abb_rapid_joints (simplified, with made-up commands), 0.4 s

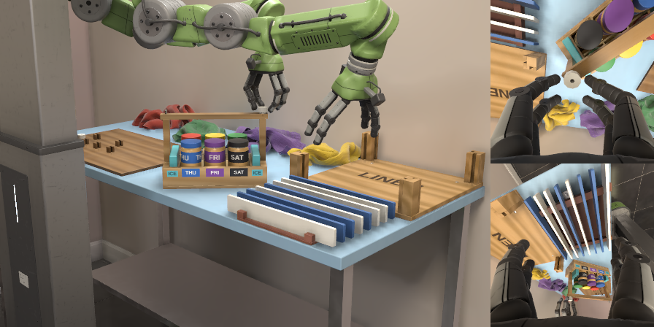R joints 70 15 61 24 128 154 -113, 290 -607 223, 11 33 -94, -95 31 0, 126, tips 18 -74 147, 18 74 147, -18 74 147, -18 -74 147. L joints -49 39 15 53 130 134 100, 451 -235 210, 0 0 -100, -18 98 0, 36, tips 19 26 147, 18 -26 147, -18 -26 146, -18 26 146. Torso joints 848. Base. Camera -818 -1402 532, 69 67 -27, 70 -71 0
T_ROB_R: MoveAbsJ [69.7,15.1,60.8,23.8,128.5,154.2,-112.8], v10, fine, tool0;
T_ROB_R: g_MoveTo 126.1;
T_ROB_R: Set_thumb [18.4,-73.9,146.7];
T_ROB_R: Set_index [18.4,73.7,146.7];
T_ROB_R: Set_middle [-18.4,73.7,146.7];
T_ROB_R: Set_ring [-18.4,-73.7,146.7];
T_ROB_L: MoveAbsJ [-49.4,38.9,14.6,52.7,129.7,134.5,99.6], v10, fine, tool0;
T_ROB_L: g_MoveTo 36.0;
T_ROB_L: Set_thumb [18.8,25.7,146.6];
T_ROB_L: Set_index [18.4,-26.3,147.1];
T_ROB_L: Set_middle [-18.4,-25.5,146.4];
T_ROB_L: Set_ring [-18.4,25.6,146.4];
Set_torso [847.5];
Set_base [0.0,0.0,0.0];

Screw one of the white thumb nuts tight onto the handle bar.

T_ROB_R: Set_index [18.4,73.6,146.7];
T_ROB_R: Set_middle [-18.4,73.6,146.7];
T_ROB_R: Set_ring [-18.4,-73.6,146.7];
T_ROB_L: MoveAbsJ [-49.5,39.1,14.4,52.5,130.0,134.1,99.7], v10, fine, tool0;
T_ROB_L: g_MoveTo 14.4;
T_ROB_L: Set_thumb [18.9,13.3,146.6];
T_ROB_L: Set_index [18.4,-13.8,147.0];
T_ROB_L: Set_middle [-18.4,-14.4,146.4];
T_ROB_L: Set_ring [-18.4,14.5,146.4];
Set_base [0.0,0.1,0.0];
